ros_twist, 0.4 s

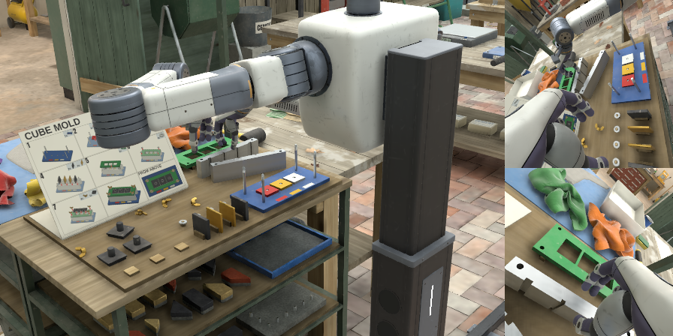R 659 -95 89, 0 1 -100, 100 3 0, 35, tips 15 22 124, 24 72 125, 6 72 125, -10 41 66, -21 39 60. L 385 210 263, 0 0 -100, -53 85 0, 61, tips 15 -9 125, 24 -85 126, 6 -84 126, -10 -40 66, -22 -39 60. Base. Camera -837 1092 861, 69 -59 -41, -67 -75 -4

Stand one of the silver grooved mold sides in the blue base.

right_twist: {linear: {x: 0.000, y: 0.002, z: -0.065}, angular: {x: 0.00, y: 0.00, z: 0.00}}
right_gripper: {position: 0.035}
right_thumb: {thumb_x: 0.000, thumb_y: 0.000, thumb_z: 0.000}
right_index: {index_x: 0.000, index_y: 0.000, index_z: 0.000}
right_middle: {middle_x: 0.000, middle_y: 0.000, middle_z: 0.000}
right_ring: {ring_x: 0.000, ring_y: 0.000, ring_z: 0.000}
right_little: {little_x: 0.000, little_y: 0.000, little_z: 0.000}
left_twist: {linear: {x: 0.000, y: 0.000, z: 0.000}, angular: {x: 0.00, y: 0.00, z: 0.00}}
left_gripper: {position: 0.061}
left_thumb: {thumb_x: 0.000, thumb_y: 0.000, thumb_z: 0.000}
left_index: {index_x: 0.000, index_y: 0.000, index_z: 0.000}
left_middle: {middle_x: 0.000, middle_y: 0.000, middle_z: 0.000}
left_ring: {ring_x: 0.000, ring_y: 0.000, ring_z: 0.000}
left_little: {little_x: 0.000, little_y: 0.000, little_z: 0.000}
cmd_vel: {linear: {x: 0.000, y: 0.000}, angular: {z: 0.000}}
